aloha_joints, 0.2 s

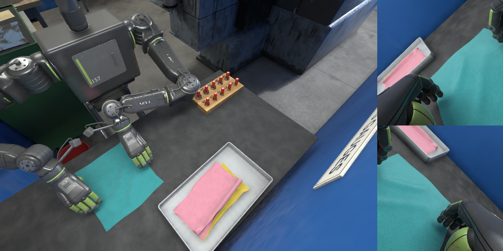R joints 81 82 -98 131 -133 52 -127, 405 -292 32, 2 -1 -100, 98 19 2, 60, tips 15 9 125, 21 85 125, 4 84 125, -12 85 122, -28 87 109. L joints 68 3 -86 110 32 -104 92, 391 -91 38, 2 1 -100, -100 7 -2, 60, tips 15 -9 125, 21 -84 125, 4 -84 125, -12 -85 121, -28 -87 109. Torso joints 398. Base. Camera 755 -117 705, -44 35 -83, 64 77 -1
[1.189, 0.056, -1.498, 1.917, 0.550, -1.819, 1.599, 0.62, 0.015, -0.009, 0.125, 0.021, -0.084, 0.125, 0.004, -0.084, 0.125, -0.012, -0.085, 0.121, -0.028, -0.087, 0.109, 1.406, 1.424, -1.711, 2.282, -2.329, 0.901, -2.212, 0.63, 0.015, 0.009, 0.125, 0.021, 0.085, 0.125, 0.004, 0.084, 0.125, -0.012, 0.085, 0.122, -0.028, 0.087, 0.109, 0.398, 0.000, 0.000, 0.000]

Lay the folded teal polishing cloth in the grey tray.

[1.177, 0.053, -1.512, 1.910, 0.533, -1.808, 1.605, 0.62, 0.015, -0.009, 0.125, 0.021, -0.084, 0.125, 0.004, -0.084, 0.125, -0.012, -0.085, 0.121, -0.028, -0.087, 0.109, 1.394, 1.427, -1.717, 2.274, -2.341, 0.884, -2.212, 0.63, 0.015, 0.009, 0.125, 0.021, 0.085, 0.125, 0.004, 0.084, 0.125, -0.012, 0.085, 0.122, -0.028, 0.087, 0.109, 0.398, 0.000, 0.000, 0.000]
